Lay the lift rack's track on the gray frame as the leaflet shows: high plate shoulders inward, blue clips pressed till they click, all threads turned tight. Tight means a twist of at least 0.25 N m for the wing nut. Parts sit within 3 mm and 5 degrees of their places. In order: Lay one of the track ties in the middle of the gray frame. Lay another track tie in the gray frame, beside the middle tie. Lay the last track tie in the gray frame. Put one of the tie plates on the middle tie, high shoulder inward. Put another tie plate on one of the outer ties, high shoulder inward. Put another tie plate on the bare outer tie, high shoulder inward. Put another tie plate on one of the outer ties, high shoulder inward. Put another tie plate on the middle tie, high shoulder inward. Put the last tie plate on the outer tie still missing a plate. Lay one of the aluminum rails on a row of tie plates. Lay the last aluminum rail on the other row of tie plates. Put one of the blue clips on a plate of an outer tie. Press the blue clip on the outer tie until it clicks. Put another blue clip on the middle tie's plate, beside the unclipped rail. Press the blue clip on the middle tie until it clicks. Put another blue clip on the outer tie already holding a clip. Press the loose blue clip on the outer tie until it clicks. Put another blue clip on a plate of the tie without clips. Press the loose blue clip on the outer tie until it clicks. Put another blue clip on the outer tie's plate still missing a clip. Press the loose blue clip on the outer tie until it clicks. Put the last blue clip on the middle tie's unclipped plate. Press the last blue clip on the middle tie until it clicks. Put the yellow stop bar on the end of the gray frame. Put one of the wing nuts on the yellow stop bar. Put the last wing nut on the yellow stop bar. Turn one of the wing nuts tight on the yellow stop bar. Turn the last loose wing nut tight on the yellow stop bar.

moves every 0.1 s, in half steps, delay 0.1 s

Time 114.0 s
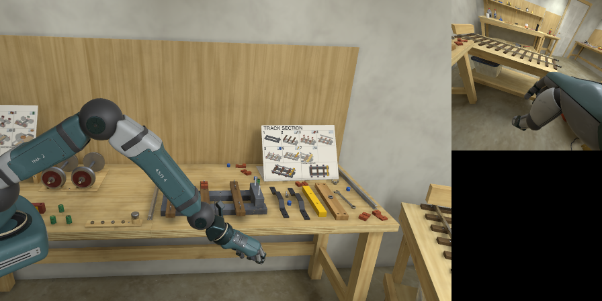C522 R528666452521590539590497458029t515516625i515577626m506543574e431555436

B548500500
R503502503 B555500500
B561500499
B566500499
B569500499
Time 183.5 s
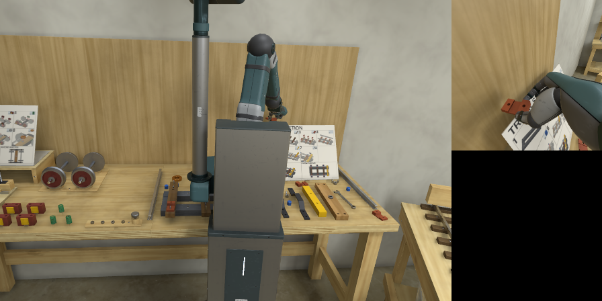C522 R569616667471570565591500541014t514527624i515567625m507545563e534520561

B492500472
B489500463
R501498499 B485501454
B483501446
B481501440
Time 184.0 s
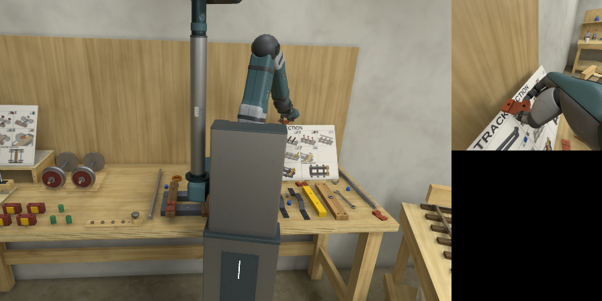C522 R586616655480570568596500529014t514527624i515567625m507545563e537520555

R501500499 B479501435
B477502428
B476502422
B475502419
B474502418
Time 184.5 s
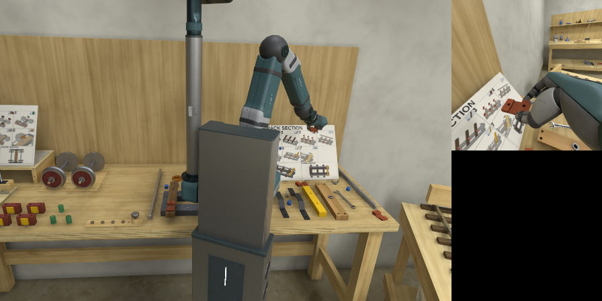C522 R615616624497570571600500504014t514527624i515567625m507545563e543520540

B473502416
R500498497 B472502415
B473502415
B474502417
B475502419
